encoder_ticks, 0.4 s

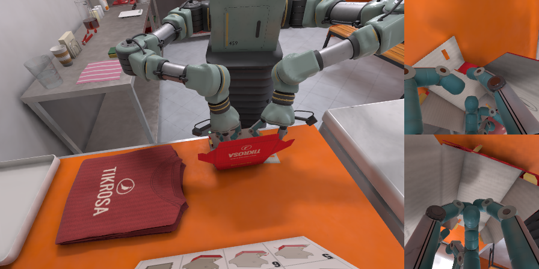R joints 90 26 -91 97 -118 85 46, 538 -33 64, 14 26 -95, -99 0 -15, 7, tips 0 -4 141, 9 6 147, 17 -10 108. L joints 106 28 -115 114 -133 70 91, 542 83 64, 44 -12 -89, 87 30 39, 10, tips 0 0 147, 17 -9 108, -17 -10 108. Torso joints 274. Base. Camera 943 -43 571, -66 -14 -74, -12 99 -8
3073,2341,1008,3151,707,3014,2573,7,0,-4,141,9,6,147,17,-10,108,3249,2367,735,3344,536,2850,3087,10,0,0,147,17,-9,108,-17,-10,108,274,0,0,2048

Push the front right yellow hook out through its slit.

3042,2331,1001,3134,711,2989,2535,5,0,-4,141,8,5,146,17,-9,109,3244,2366,733,3342,535,2848,3087,10,0,-1,147,17,-9,108,-16,-9,109,274,0,0,2048
